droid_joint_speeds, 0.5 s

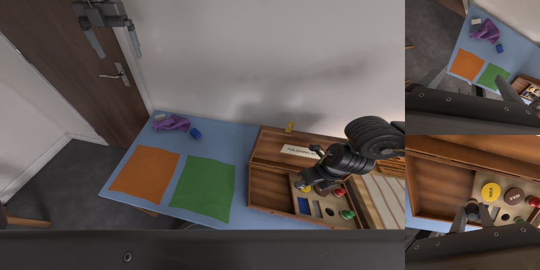R joints 103 70 -122 142 -74 -12 147, 305 -397 108, 0 0 -100, 20 -98 0, 29. L joints 137 7 -145 58 -83 62 120, 601 265 469, 0 0 -100, 0 -100 0, 110. Torso joints 737. Base. Head 0 52. Camera 126 -1 646, 62 0 -78, 0 -100 0

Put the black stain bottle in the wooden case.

[0.11, 0.72, 0.08, -0.07, -0.25, 0.07, -0.27, 0.78, 0.00, 0.00, 0.00, 0.00, 0.00, 0.00, 0.00, 0.00, 0.000, 0.000, 0.000, 0.000, 0.00, 0.00]
